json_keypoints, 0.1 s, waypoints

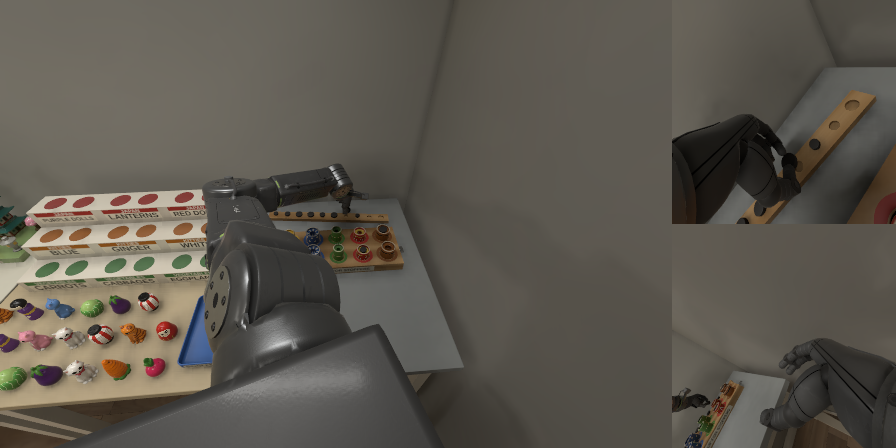R 309 -3 148, -8 99 -14, 97 4 -25, 55, tips 12 6 104, 20 73 106, 6 73 105, -9 34 55, -18 32 50. L 352 689 53, 0 -2 -100, -55 -83 2, 7, tips 15 -24 91, 15 -52 92, 5 -36 58, -8 -34 52, -17 -32 47. Base. Head 69 44. Camera 81 79 627, 26 67 -69, 93 -36 0
{"right": {"points": [318.3, -121.2, 164.2, 272.8, -4.3, 157.1, 345.2, -1.2, 138.3], "thumb": [12.4, 5.5, 104.3], "index": [20.2, 73.2, 105.6], "middle": [5.5, 72.7, 105.1], "ring": [-8.6, 33.5, 55.5], "little": [-18.1, 32.4, 50.4]}, "left": {"points": [352.3, 691.4, 172.7, 344.8, 677.9, 52.9, 359.8, 700.5, 52.5], "thumb": [15.0, -24.3, 90.5], "index": [15.2, -51.6, 91.6], "middle": [5.4, -36.4, 57.8], "ring": [-7.9, -34.1, 52.2], "little": [-17.4, -32.5, 47.5]}, "base": [0.0, 0.0, 0.000], "head": [1.207, 0.765]}

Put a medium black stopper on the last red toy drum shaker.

{"right": {"points": [318.1, -121.7, 164.1, 272.4, -4.7, 157.1, 345.4, -1.7, 138.1], "thumb": [12.4, 5.3, 104.3], "index": [20.2, 73.4, 105.6], "middle": [5.5, 72.2, 105.0], "ring": [-8.6, 33.6, 54.9], "little": [-17.9, 32.3, 50.5]}, "left": {"points": [349.3, 632.6, 211.8, 342.6, 610.6, 93.6, 354.6, 626.5, 91.7], "thumb": [14.9, -30.3, 87.4], "index": [16.1, -43.6, 88.7], "middle": [5.4, -36.4, 53.9], "ring": [-7.9, -34.2, 50.7], "little": [-17.2, -32.7, 45.0]}, "base": [-0.3, 0.1, 0.000], "head": [1.195, 0.767]}
